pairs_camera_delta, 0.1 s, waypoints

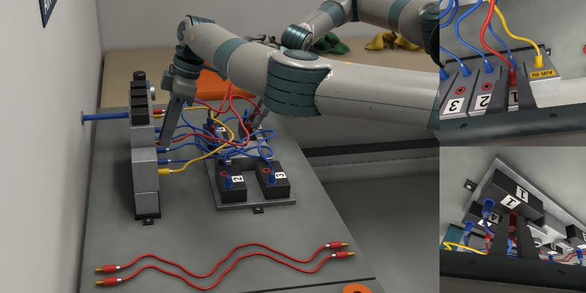R 90 -64 1500, -47 88 7, 64 39 -67, 13. L -127 -18 1258, -31 86 41, 14 47 -87, 13. Base. Camera 1583, 0 -88 -48

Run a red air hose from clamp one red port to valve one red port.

R: position x=+1 y=+18 z=+11 rotation rx=+0.8 ry=+1.0 rz=-1.9 grip=-13 | L: position x=-23 y=+2 z=-4 rotation rx=+0.0 ry=-1.6 rz=+3.1 grip=-13 | base forward=+0 left=+0 turn_left=+0.0
